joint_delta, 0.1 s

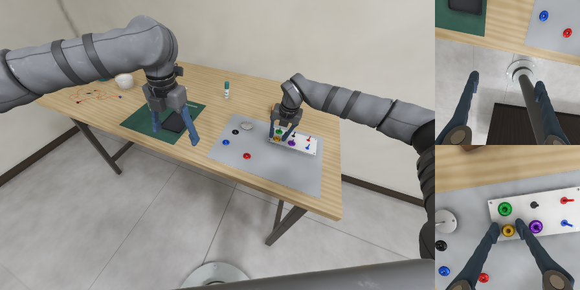R joints 79 50 -87 93 -137 98 -137, 598 -325 29, 16 -9 -98, -48 -87 0, 37. L joints 98 30 -87 104 138 -117 86, 484 84 190, 0 0 -100, -48 -88 0, 124. Camera 98 -8 562, 66 -7 -75, -10 -100 0

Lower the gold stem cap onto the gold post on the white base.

R503501500503501503498506
